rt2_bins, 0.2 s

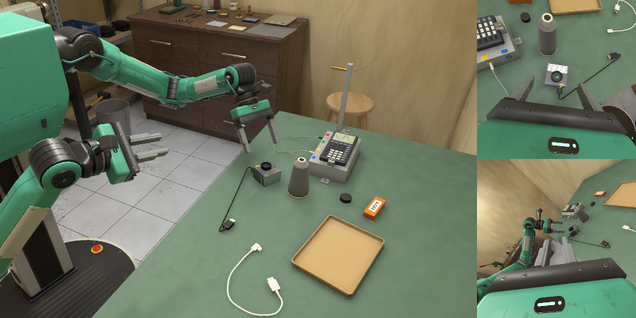R 516 135 1070, 19 96 -22, 75 -28 -59, 24. L 543 489 904, 55 -21 -81, -36 -93 0, 90. Camera 1063 -295 1501, -50 65 -57, 79 61 0

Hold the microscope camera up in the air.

0 121 142 121 124 154 116 198 129 127 124 128 130 128 46
